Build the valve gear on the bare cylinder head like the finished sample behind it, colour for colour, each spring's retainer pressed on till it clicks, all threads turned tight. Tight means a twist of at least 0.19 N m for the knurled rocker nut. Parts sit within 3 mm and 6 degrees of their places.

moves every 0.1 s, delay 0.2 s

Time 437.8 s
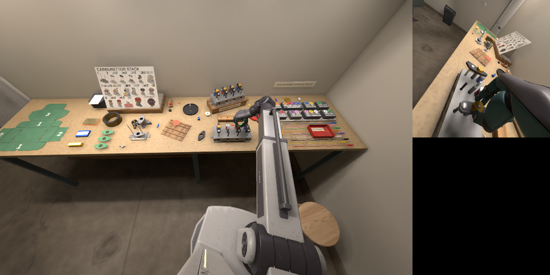C555 R555675398500600499408501540017t514531622i524562623m506563623r492530572l483530563e576624367

R501501500500551499500r500499496l500501498
R501501500500551499500
R501501499500550499500r500500496l500501499
R501501499500551499500
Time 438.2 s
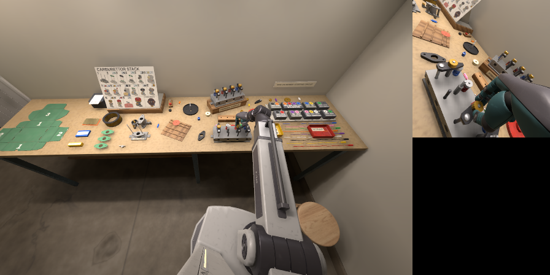C555 R555675398500600499463501593016t515531622i524562623m506563623r492529568l484530559e565624350

R501501500500551499500
R501501500500551498500t503518493i498490497r500500497l500500499
R501501500499551498500
R501501500499552499500
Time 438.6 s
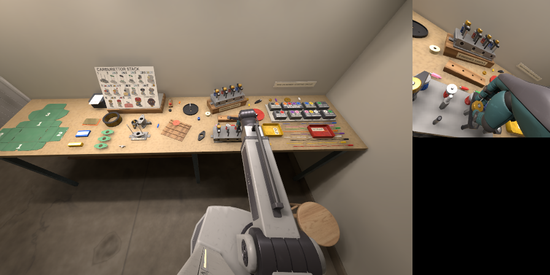C555 R555675398499600500537501593016t515531622i524563623m506563623r492529565l483531557e549624346

R501501500499551499500
R501501500499551499500
R501501500499551499500
R501501500498551499500
